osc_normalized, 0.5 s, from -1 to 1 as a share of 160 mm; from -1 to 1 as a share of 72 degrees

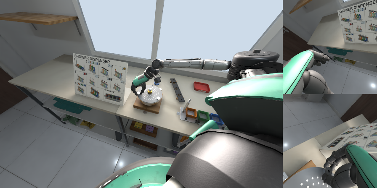R 454 -263 112, 0 0 -100, 48 88 0, 12, tips 16 33 124, 24 59 125, 6 62 125, -10 42 56, -22 42 51. L 380 196 391, 0 0 -100, -100 0 0, 96, tips 15 12 123, 21 -106 124, 4 -106 125, -13 -107 122, -28 -104 102. Base. Head -32 45. Camera 82 -43 555, 58 -37 -72, -53 -85 2

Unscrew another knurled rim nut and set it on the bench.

[0.001, -0.004, -0.001, -0.006, 0.001, 0.777, 1.00, -0.007, -0.001, -0.001, 0.000, 0.000, 0.000, 0.000, 0.000, 0.000, 0.000, 0.000, 0.000, 0.000, 0.000, 0.000, 0.000, 0.000, 0.000, 0.000, 0.000, 0.000, -1.00, 0.000, 0.000, 0.000, 0.000, 0.000, 0.000, 0.000, 0.000, 0.000, 0.000, 0.000, 0.000, 0.000, 0.000, 0.000, 0.000, 0.000, 0.000, 0.000, 0.000]
